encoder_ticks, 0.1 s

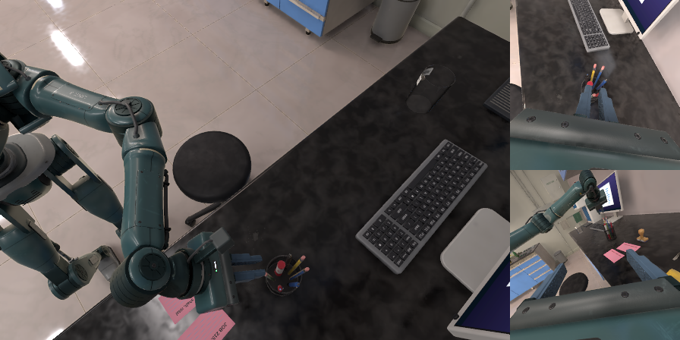R joints 21 40 -17 131 -93 49 -13, 411 -64 235, 36 92 -14, 90 -38 -19, 110. L joints 92 31 -79 60 -140 98 -96, 664 381 238, 34 62 -70, 89 -45 3, 14. Torso joints 359. Camera 731 342 776, -36 27 -89, 65 76 -3
2283,2506,1859,3534,991,2604,1902,110,3098,2403,1144,2727,455,3160,957,14,359

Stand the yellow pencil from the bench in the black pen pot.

done
